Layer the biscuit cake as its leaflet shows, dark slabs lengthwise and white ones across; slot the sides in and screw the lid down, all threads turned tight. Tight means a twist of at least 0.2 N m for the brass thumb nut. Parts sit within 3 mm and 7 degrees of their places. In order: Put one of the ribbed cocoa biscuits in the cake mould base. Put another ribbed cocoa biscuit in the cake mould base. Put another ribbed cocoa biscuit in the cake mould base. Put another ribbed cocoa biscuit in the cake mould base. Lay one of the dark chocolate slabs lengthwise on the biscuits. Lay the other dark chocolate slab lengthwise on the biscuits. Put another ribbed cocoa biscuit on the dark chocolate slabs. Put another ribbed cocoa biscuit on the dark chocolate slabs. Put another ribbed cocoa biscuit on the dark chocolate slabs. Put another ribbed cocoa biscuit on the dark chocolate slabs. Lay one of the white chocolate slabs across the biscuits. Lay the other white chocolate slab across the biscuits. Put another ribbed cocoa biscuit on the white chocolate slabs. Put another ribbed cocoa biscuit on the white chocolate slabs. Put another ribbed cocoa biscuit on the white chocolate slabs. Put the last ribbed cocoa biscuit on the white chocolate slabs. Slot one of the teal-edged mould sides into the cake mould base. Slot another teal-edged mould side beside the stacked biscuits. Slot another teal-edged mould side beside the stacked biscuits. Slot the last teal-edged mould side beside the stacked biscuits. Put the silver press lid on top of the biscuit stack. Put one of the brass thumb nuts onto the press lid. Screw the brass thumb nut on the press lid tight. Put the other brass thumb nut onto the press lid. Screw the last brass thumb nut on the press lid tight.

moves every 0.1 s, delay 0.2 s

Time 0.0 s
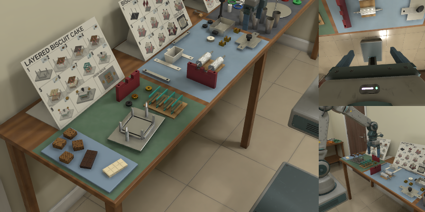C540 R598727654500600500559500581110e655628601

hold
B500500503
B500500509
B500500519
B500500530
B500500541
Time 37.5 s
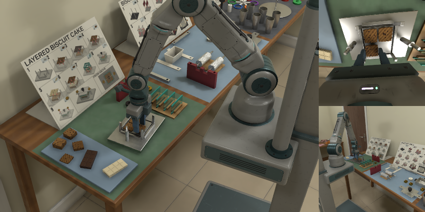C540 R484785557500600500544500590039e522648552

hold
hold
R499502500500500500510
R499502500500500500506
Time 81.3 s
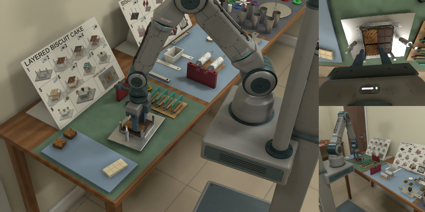C540 R483783557500600500544500590045e524646555

R463469496500503500505
R450477491
R443487488
R440493486
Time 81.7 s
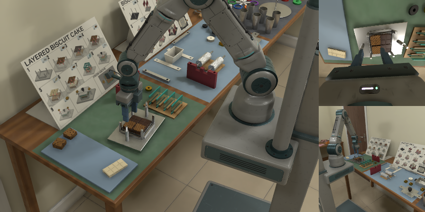C540 R473769556500600500547500588050e530642553

R440498486500499500500
R440502485
R440506485500498500500
R441509485500498501500
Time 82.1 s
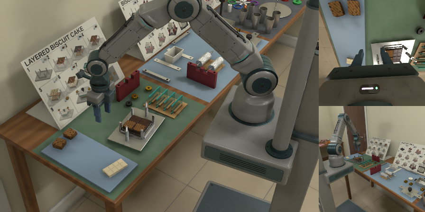C540 R451766552500600500546500589050e519651550

R443514485500497501500
R445518485500497501500
R453522487500497501500
R463524490499497501500
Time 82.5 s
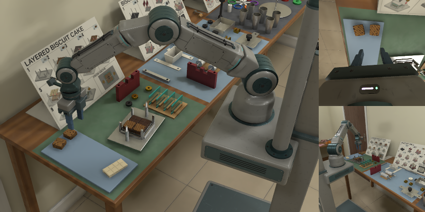C540 R424770545501600500543499590050e504669548

R476523494
R487519498500499501500
R494512499
R498506499
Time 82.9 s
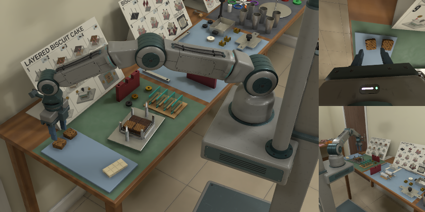C540 R411780541501600500540500592050e494692546

R499503500
R500502500
hold
R501501500
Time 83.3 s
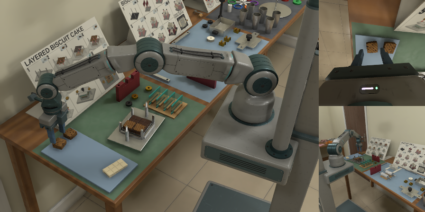C540 R410782541500600500540500592050e493696546

hold
R500500501
hold
hold
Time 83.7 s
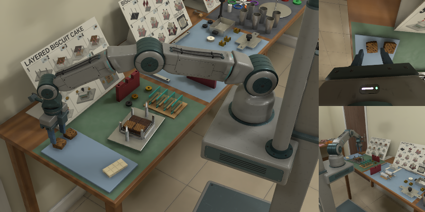C540 R410783541500600500540500592050e493696546

hold
R500504500
R500509500
R500512500
R500512500
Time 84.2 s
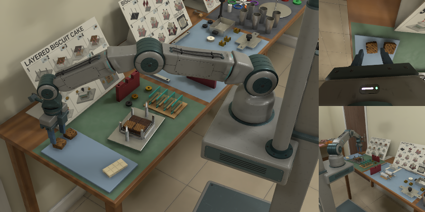C540 R410784541500600500540500592050e493696546

R500509500
R500506500
hold
hold
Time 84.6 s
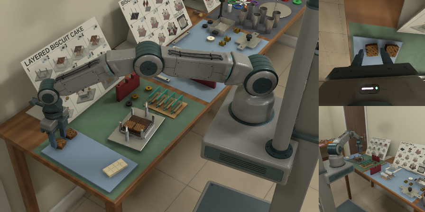C540 R410788541500600500540500592050e492699546

R500500500500500500484
hold
hold
hold
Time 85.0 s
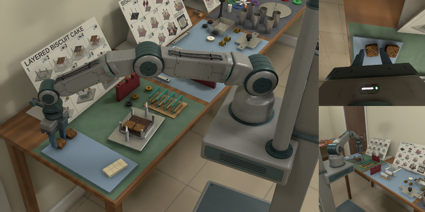C540 R410789541500600500540500592039e492700546

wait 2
R500496501
R501492501
R505483502500497500500
R510475504500494500500
R521468509500487500500
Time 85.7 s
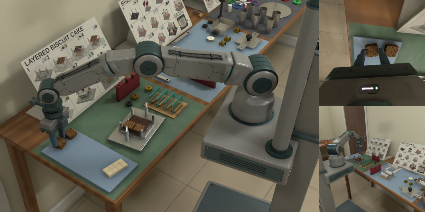C540 R410787541500600500540500592039e493699546

R533467513500480500500
R543469517500474500500
R549472519500470499500
R551478521500467499500
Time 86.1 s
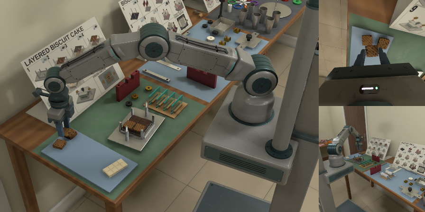C540 R418776545499600500523500597039e498681549

R552484522500465499500
R553491522500465499500
R553495523500465500500
R553501524500465500500
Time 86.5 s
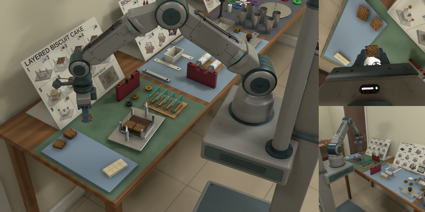C540 R438767553499600500477500597039e512659557

R553505525501466500500
R550510524501469499500
R545513523500472499500
R537516520500478499500
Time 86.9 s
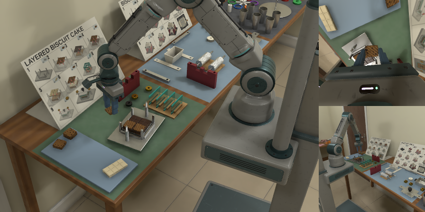C540 R461766562499600500433499575039e525647566

R529516516500484500500
R518514509500490500500
R510512505500494500500
R504509502
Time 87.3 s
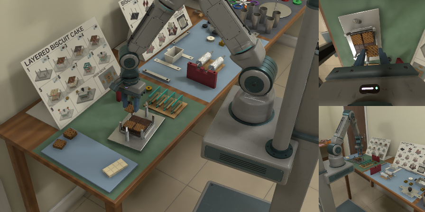C540 R477772570500600500413500549039e530644573

R501506501
hold
R500501500
hold
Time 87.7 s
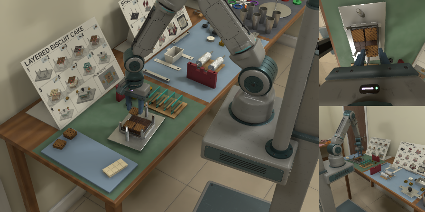C540 R479776571500600500410500544039e529645575

R500501500
hold
hold
hold
R500506500
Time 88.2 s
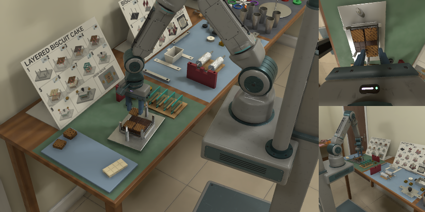C540 R479777571500600500410500544039e529645575

R499513500
R499517500
R499517500
R500513500
R500508499
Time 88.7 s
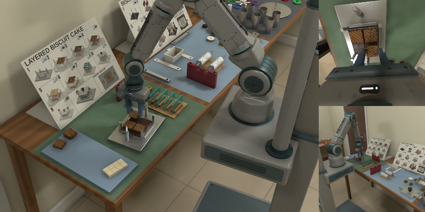C540 R479781571500600500410500544039e526648575

R500503499
hold
hold
R500501500500500500510
